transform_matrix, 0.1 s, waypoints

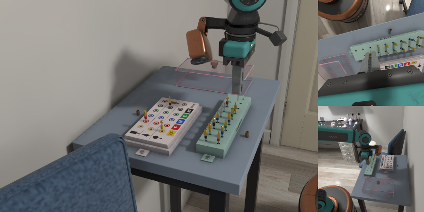R 381 361 81, 0 1 -100, -32 95 1, 6. Camera -24 1024 442, 63 -62 -47, -72 -69 -5
matrix: -0.947 -0.322 -0.001 0.381 -0.322 0.947 0.007 0.361 -0.001 0.007 -1.000 0.081; gripper: 0.006

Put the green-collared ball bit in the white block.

matrix: -0.947 -0.322 -0.001 0.404 -0.322 0.947 0.004 0.387 0.000 0.004 -1.000 0.102
